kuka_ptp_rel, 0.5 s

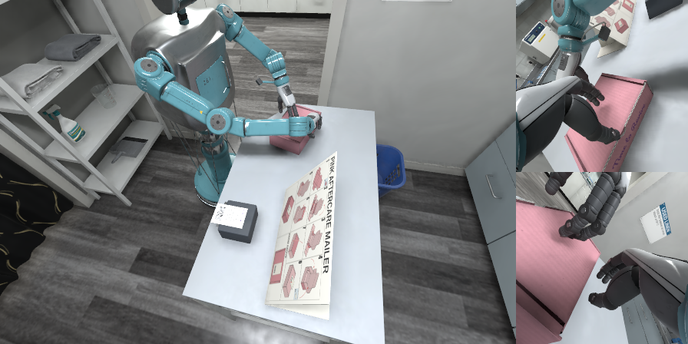R joints 67 1 -41 39 85 -64 -82, 618 26 78, 21 29 -93, -4 96 29, 33, tips 15 23 124, 21 71 125, 4 71 125. L joints 50 19 -48 112 32 -92 30, 474 40 106, -3 1 -100, -87 49 3, 67, tips 15 -7 125, 21 -90 125, 4 -88 126. Torso joints 332. Base. Camera 812 -730 833, -34 49 -81, 88 48 -8

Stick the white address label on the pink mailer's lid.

R: PTP_REL {A1 -3.90, A2 9.70, A3 0.86, A4 19.36, A5 -0.76, A6 -4.45, A7 10.54}
R: GRIP(34.2)
R: SET_index({index_x 0.0, index_y -1.4, index_z 0.0})
L: PTP_REL {A1 1.60, A2 -0.50, A3 0.94, A4 0.58, A5 1.31, A6 -2.22, A7 0.22}
L: GRIP(65.2)
L: SET_index({index_x 0.1, index_y 1.9, index_z 0.0})
L: SET_middle({middle_x 0.0, middle_y 0.7, middle_z -1.1})
